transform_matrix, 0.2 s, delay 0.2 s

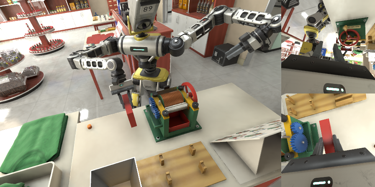R 457 59 189, 36 34 -87, 60 -80 -6, 30. L 79 501 308, 7 -71 -70, 99 10 0, 35. Base. Camera 878 348 661, -70 -34 -63, -36 93 -11
right matrix: 0.713 0.599 0.364 0.457 0.499 -0.799 0.335 0.059 0.492 -0.057 -0.869 0.189; gripper: 0.030
left matrix: -0.073 0.995 0.069 0.079 0.701 0.100 -0.706 0.501 -0.709 -0.003 -0.705 0.308; gripper: 0.035
base: 0.000 0.000 0.000

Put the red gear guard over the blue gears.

right matrix: 0.734 0.585 0.345 0.440 0.477 -0.805 0.353 0.141 0.484 -0.094 -0.870 0.214; gripper: 0.000
left matrix: -0.073 0.995 0.070 0.079 0.701 0.101 -0.706 0.501 -0.710 -0.003 -0.704 0.308
